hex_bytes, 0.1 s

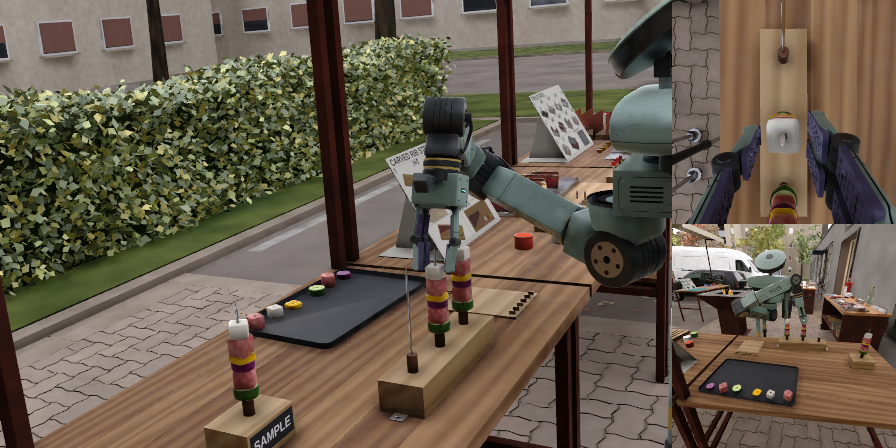R 134 408 1310, -15 96 -25, -86 0 51, 40. Base. Camera 1437, -2 24 97, 100 9 0

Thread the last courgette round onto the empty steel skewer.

81A8007AB800800800AAE800800800
